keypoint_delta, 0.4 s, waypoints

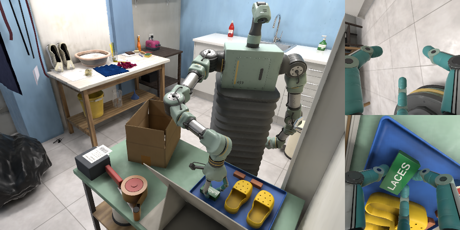R 176 738 651, 0 100 0, 64 0 77, 38, tips 0 -35 147, 17 15 143, -17 15 143. L 752 1090 1448, 0 61 79, 85 42 -32, 80, tips 0 48 147, 41 -24 146, -42 -24 146. Base. Camera 1544, 1 50 87, 100 -1 0

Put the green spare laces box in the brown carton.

R473393537511500514486499494t500516495i496490497m503491498 L500500500504502499497498502t500499500i500500500m500500500 B500500500
